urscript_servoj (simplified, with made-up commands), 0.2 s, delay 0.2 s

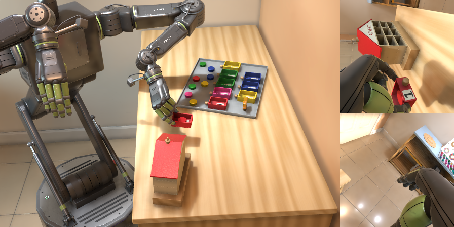R joints 124 37 -88 102 -95 102 -100, 473 -161 360, -1 0 -100, 94 -34 0, 96, tips 15 -12 123, 21 106 124, 4 106 125, -13 107 122, -28 104 102. L joints 97 60 -112 138 26 -67 35, 449 212 102, 48 44 -76, -67 74 0, 29, tips 16 -17 124, 15 -76 125, 7 -45 62, -10 -42 56, -22 -41 51. Torso joints 319. Base. Camera 1395 -447 1000, -66 45 -61, 59 81 -4
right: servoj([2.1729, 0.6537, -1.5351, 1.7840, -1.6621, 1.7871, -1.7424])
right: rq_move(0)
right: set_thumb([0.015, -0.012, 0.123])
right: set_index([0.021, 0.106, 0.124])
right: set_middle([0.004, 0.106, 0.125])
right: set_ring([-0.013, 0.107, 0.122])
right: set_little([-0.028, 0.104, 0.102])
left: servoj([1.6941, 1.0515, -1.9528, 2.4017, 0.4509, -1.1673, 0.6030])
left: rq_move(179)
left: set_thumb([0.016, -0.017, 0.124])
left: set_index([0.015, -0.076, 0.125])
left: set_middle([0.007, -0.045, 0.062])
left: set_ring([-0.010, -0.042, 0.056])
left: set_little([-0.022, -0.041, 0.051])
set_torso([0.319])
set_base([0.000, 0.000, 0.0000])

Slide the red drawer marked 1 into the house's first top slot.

right: servoj([2.1750, 0.6538, -1.5334, 1.7847, -1.6596, 1.7889, -1.7417])
left: servoj([1.6598, 0.6296, -1.8599, 2.3131, 0.5339, -1.4392, 0.8105])
left: rq_move(219)
left: set_thumb([0.018, -0.040, 0.119])
left: set_index([0.018, -0.053, 0.120])
left: set_ring([-0.010, -0.043, 0.056])
left: set_little([-0.021, -0.041, 0.051])
set_base([0.000, 0.000, -0.0002])
